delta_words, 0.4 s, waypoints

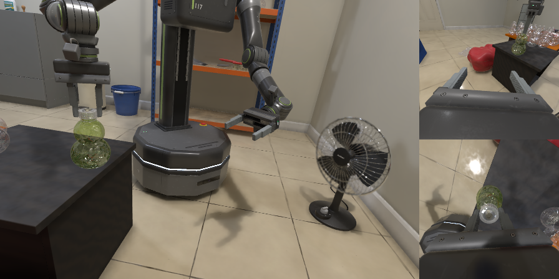R -286 173 557, 1 100 1, -94 1 -35, 41. L 120 211 653, -71 24 -66, -68 0 74, 100. Camera 326, 4 36 93, 99 -11 0

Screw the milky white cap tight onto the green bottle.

R left 2 down 5 tipnear 1 cw 48 tipleft 1 close 10 L right 0
